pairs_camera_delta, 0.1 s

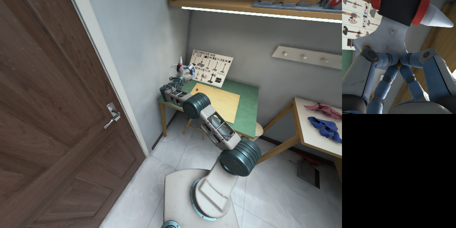R 143 -336 852, 48 -67 57, 38 -42 -82, 12, tips 0 -16 157, 16 0 156, 0 15 157, -15 0 157. Base. Camera 772, 0 -64 -77

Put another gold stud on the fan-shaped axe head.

position x=+4 y=-3 z=+3 rotation rx=+0.0 ry=-1.3 rz=-1.5 grip=-12 thumb thumb_x=+0 thumb_y=+2 thumb_z=-1 index index_x=-3 index_y=-1 index_z=-1 middle middle_x=-1 middle_y=-4 middle_z=-2 ring ring_x=+2 ring_y=+0 ring_z=-1 | base forward=+0 left=+0 turn_left=+0.0
